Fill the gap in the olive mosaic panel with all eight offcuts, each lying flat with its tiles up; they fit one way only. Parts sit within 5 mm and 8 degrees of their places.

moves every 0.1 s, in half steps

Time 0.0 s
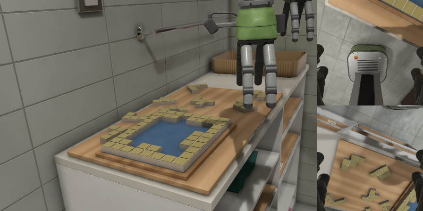C518 R598526472500600500483500402126t518426647i518574647m482574647r482426647e652489423 L543541389500600500517500599126t518574647i518426647m482426647r482574647e605494345

R501498498 L501498498
hold
Re497510503 Le498498500
hold
hold
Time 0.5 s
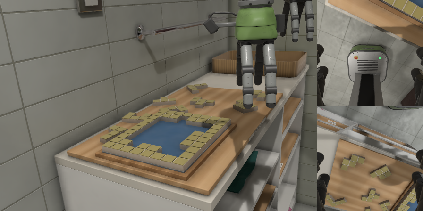C518 R598526472500600500483500401126t518426647i518574647m482574647r482426647e652490424 L543541389500600500517500599126t518574647i518426647m482426647r482574647e605494345

hold
hold
B502501500
B508503500
B517507500
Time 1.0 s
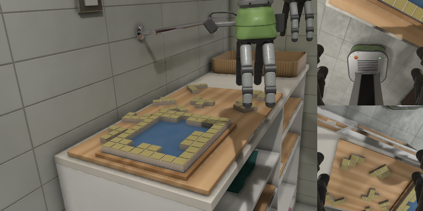C518 R597526472499600500483500401126t518426647i518574647m482574647r482426647e650490423 L542541389500600500517500599126t518574647i518426647m482426647r482574647e604494345

B526511500
B534515500
B541518500
B547520501
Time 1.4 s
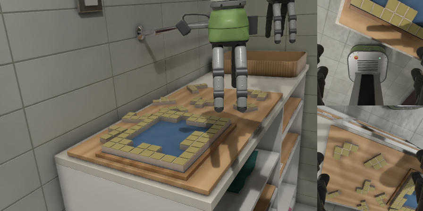C518 R582526468499600500483500401126t518426647i518574647m482574647r482426647e635490420 L527541385500600500517500599126t518574647i518426647m482426647r482574647e589494341

B551521501
B552521500
B551521500
B550521500
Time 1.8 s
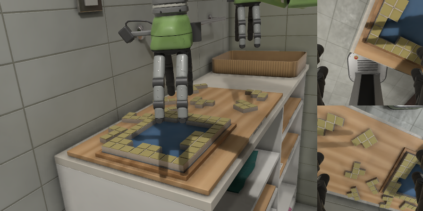C518 R560526463500600500483500401126t518426647i518574647m482574647r482426647e612490414 L506541380500600500517500599126t518574647i518426647m482426647r482574647e565494336

B547520500
B543518500
B536515501
B529512501
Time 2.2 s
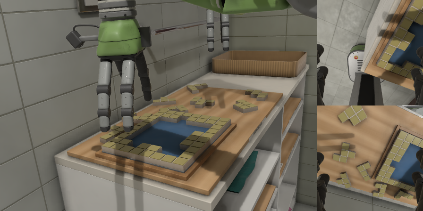C518 R539526458500600500483500401126t518426647i518574647m482574647r482426647e592490409 L485541375500600500517500599126t518574647i518426647m482426647r482574647e545494331

B520508500
B510505499
hold
hold
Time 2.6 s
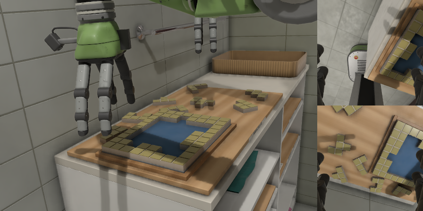C518 R531526456500600500483500401126t518426647i518574647m482574647r482426647e586490408 L477541373501600500517500599126t518574647i518426647m482426647r482574647e540494329

hold
hold
hold
hold
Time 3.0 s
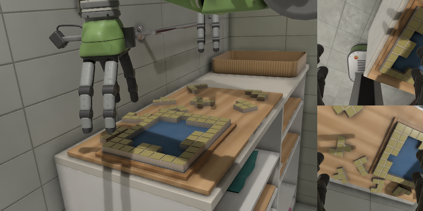C518 R532526457500600500483500401126t518426647i518574647m482574647r482426647e586490408 L478541373500600500517500599126t518574647i518426647m482426647r482574647e539494330

hold
hold
hold
hold
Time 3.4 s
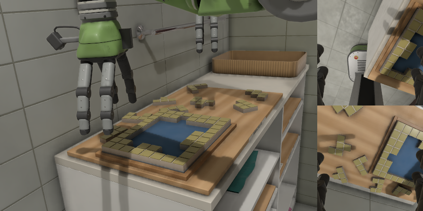C518 R532526457500600500483500401126t518426647i518574647m482574647r482426647e586490408 L477541373500600500517500599126t518574647i518426647m482426647r482574647e540494330

R500498516t500505500i500495500m500495500r500505500 L496498484500498500500
R493500539500502500500t500502500i500501500m500501500r500499500 L488500466500496500500
R489502566500508500500t500499500i500501500m500501500r500499500 L481500445500488500500
R488508585500516500500 L476500428500480500500
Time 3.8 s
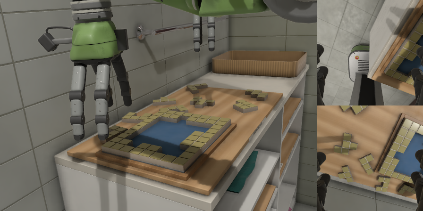C518 R531527465500600499480499402126t518428647i518574647m482574647r482427647e582490413 L475541366500600500512500599126t518574647i518426647m482426647r482574647e539494327

R490528585502520501500 L471500412500476500500
R493550572502522501500t500503500i500497500m500497500r500503500e478526544 L469500405500474500500
R496564552502520501500t500509500i500492500m500492500r500508500 L472498408500474500500
R498570533502516501500t500512500i500489500m500489500r500511500 L476498417500478500500
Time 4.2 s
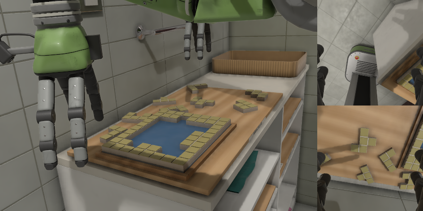C518 R529537481500600499466499406124t518430647i518570647m482570647r482430647e576494424 L468541348500600501493499600126t518574647i518426647m482426647r482574647e538496319

R500572518502512501500t500510500i500489500m500489500r500511500 L481498437498486500500
R501570512504510501500t500507499i500489499m500489499r500511499 L488498458498492500500
R500566508502510501500t500505500i500490500m500490500r500510500 L495498479
R501562504502508501500t500505500i500496500m500496500r500504500
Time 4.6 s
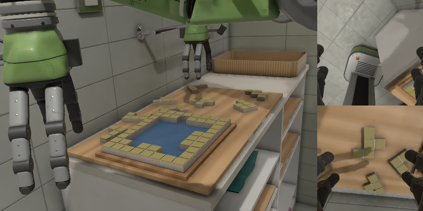C518 R528552485500600499458500409098t518442647i518556647m482556647r482444647e575503425 L465541338500600500486500599126t518574647i518426647m482426647r482574647e537495315

R502558501502506501500t500506500i500495500m500495500r500505500
R502554501500504502500t500502500i500499500m500499500r500501500
R502546500500504500500t500506501i500483500m500483500r500517500
R501538498t500499500i500499500m500499500r500502500
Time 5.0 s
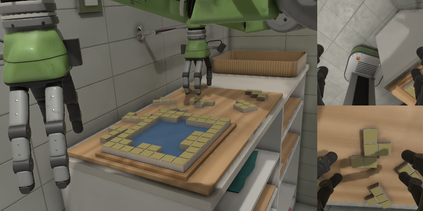C518 R528564486500600499455500411088t518446647i518551647m482551647r482449647e576507425 L465541338500600500486500599126t518574647i518426647m482426647r482574647e537495315

R500520498t500502500i500499500m500499500r500501500
R501506498t500501499i500506499m500506499r500494499
hold
Rr500498500
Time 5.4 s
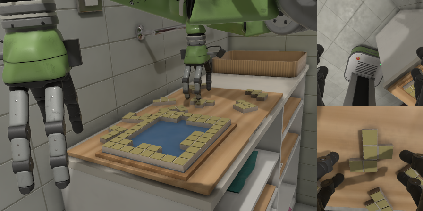C518 R528567486500600500455500411085t518449647i518550646m482550646r482450646e576508425 L465541338500600500486500599126t518574647i518426647m482426647r482574647e537495315

hold
hold
R501496498 L501498496
R503496495
hold
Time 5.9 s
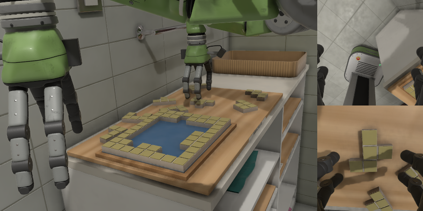C518 R528567486500600500455500411086t518449646i518551646m482551646r482449647e576508425 L465541338500600500486500599126t518574647i518426647m482426647r482574647e537495315

L503498497
hold
hold
R500512500
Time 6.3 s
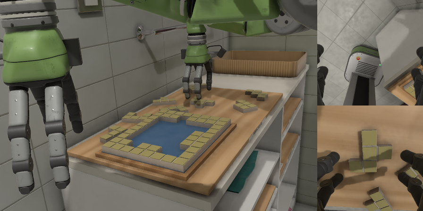C518 R528567486500600500455500411086t518449646i518551646m482551646r482449647e576508425 L465541338500600500486500599126t518574647i518426647m482426647r482574647e537495315

R500526500
R500530500
R502526500
R501514498
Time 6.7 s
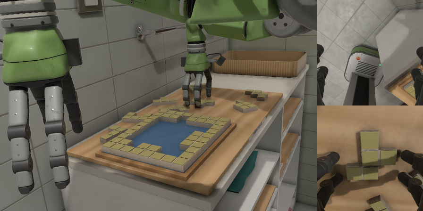C518 R528574486500600500455500411086t518449646i518551646m482551646r482449647e576510425 L465541338500600500486500599126t518574647i518426647m482426647r482574647e537495315

Rt500504500i500496500m500496500r500502499
Rt500509500i500491500m500491500r500508499
Rt500512500i500487500m500487500r500512500
Ri500487500m500487500r500513500
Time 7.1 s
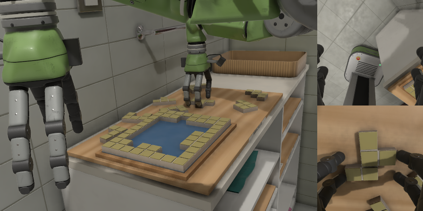C518 R528574486500600500455500411071t518457646i518545646m482544646r482454646e576510425 L465541338500600500486500599126t518574647i518426647m482426647r482574647e537495315

Rt500505500i500500501m500488500r500500501
Rt500505500i500501500m500488500
Rt500510500m500488500
Rt500512500m500489500
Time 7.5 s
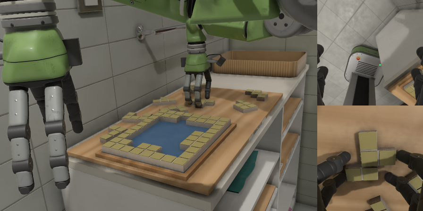C518 R528574486500600500455500411061t518468646i518545646m482528646r482454647e576510425 L465541338500600500486500599126t518574647i518426647m482426647r482574647e537495315

Rt500512500m500496500r500500499
Rt500505500m500496500
Rt500505500m500497500
Rt500501499i500496500r500504500
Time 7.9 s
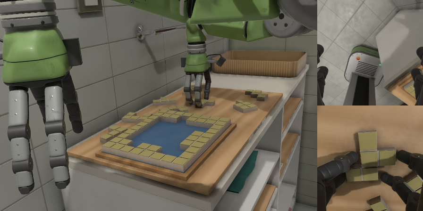C518 R528574486500600500455500411052t518477646i518545646m482523646r482454646e576510425 L465541338500600500486500599126t518574647i518426647m482426647r482574647e537495315

Rt500506498i500488499m500491497r500512500
Rt500510497i500480498m500485495r500520499
Rt500512496i500476497m500482493r500524497
hold
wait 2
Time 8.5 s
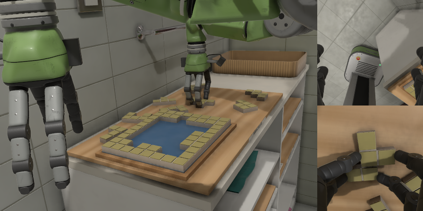C518 R528574486500600500455500411045t518481645i518542646m482517645r482456646e576510425 L465541338500600500486500599126t518574647i518426647m482426647r482574647e537495315

R501496498m500486495
R501482498
R501464498t500507497i500481497m500490496r500521497
R500450492500500502500t500499500i500491499m500498499r500511499
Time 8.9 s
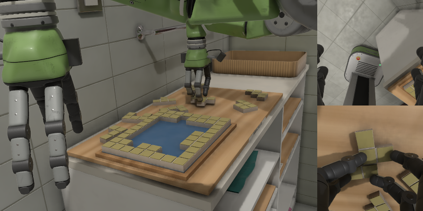C518 R528569486500600500455500411031t518488642i518536646m482506641r482462646e576509425 L465541338500600500486500599126t518574647i518426647m482426647r482574647e537495315

R492440483t500498501i500489498m500502501r500512498
R487454472500502502500t500499501i500488498m500501501r500513498
R491480480t500509499i500486497m500491498r500514497
Rt500493504i500506502m500509505r500494502
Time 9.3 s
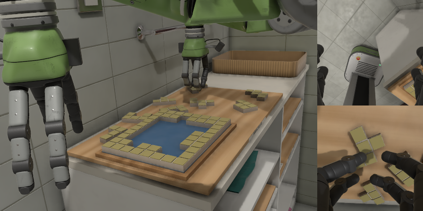C518 R526561482498600500454500411015t518490643i518522644m482505641r482477644e576508422 L465541337500600500486500599126t518574647i518426647m482426647r482574647e537495315

R500498500t500497503i500500502m500505505r500500502
R502498500t500498504i500500503m500504505r500500503
Rt500503501i500497501r500503501
Rt500504500i500496500m500496500r500504500
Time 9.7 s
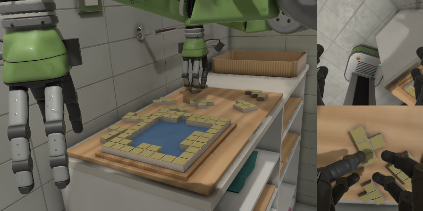C518 R526561482499600500454499411020t518487647i518523647m482510647r482475647e576508423 L465541338500600500486500599126t518574647i518426647m482426647r482574647e537495315

R501498498t500506500i500495500m500495500r500505500
Ri500495500m500495500r500505500
Rt500505500i500495500m500496500r500505500
Rt500505500i500495500r500505500
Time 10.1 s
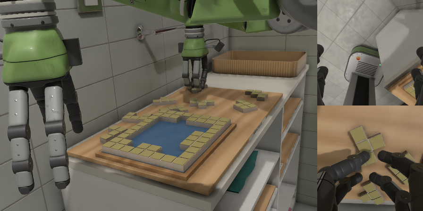C518 R526561482499600500454499411009t518493647i518518647m482505647r482481647e576508423 L465541338500600500486500599126t518574647i518426647m482426647r482574647e537495315

Ri500495500r500505500
R509498496500496500500i500495500r500505500
R521500493500490500500i500495500r500505500
R532506488500476500500i500495500r500505500
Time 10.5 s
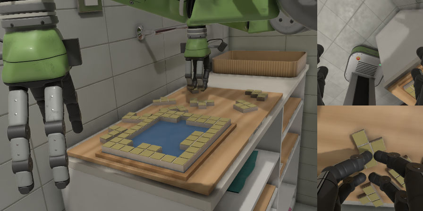C518 R528562481499600500459499409000t518496647i518513647m482504647r482486647e577508422 L465541338500600500486500599126t518574647i518426647m482426647r482574647e537495315

R540516486501458498500i500495500r500505500
R536524487501454498500t500491500i500501500m500508500r500501500
R521526493500464498500t500486500i500507500m500514500r500494500
R509520496500478498500t500482500i500513500m500518500r500487500
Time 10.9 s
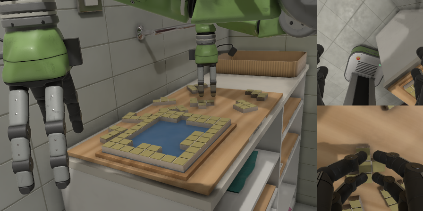C518 R534567479500600500487500401012t518486647i518514647m482513646r482486647e581509418 L465541338500600500486500599126t518574647i518426647m482426647r482574647e537495315

Rt500482500i500517500m500519500r500483500
Rt500482500i500519500m500519500r500481500
Rt500482500i500519500m500520500r500481500
R501498498m500514500
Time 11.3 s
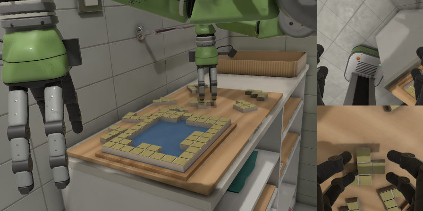C518 R534568479500600500489500401055t518464647i518535647m482535647r482465647e581510418 L465541338500600500486500599126t518574647i518426647m482426647r482574647e537495315

hold
hold
hold
R500500500
R498512500
